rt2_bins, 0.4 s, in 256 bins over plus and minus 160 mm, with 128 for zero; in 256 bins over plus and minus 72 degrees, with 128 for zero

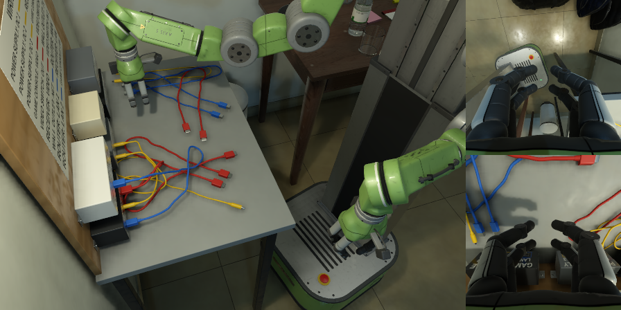R 501 -483 89, 0 1 -100, 24 97 1, 26, tips 18 -21 147, 18 21 146, -18 21 147, -18 -21 146. L 278 197 51, 0 -1 -100, 94 -35 0, 20, tips 18 18 147, 18 -18 147, -18 -18 147, -18 18 147. Base. Camera 708 364 841, -34 -53 -78, -84 54 0

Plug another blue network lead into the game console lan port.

0 103 52 106 127 128 127 202 128 128 128 128 128 128 128 128 128 128 128 128 128 128 128 128 128 128 215 128 128 128 128 128 128 128 128 128 128 128 128 128 128 128
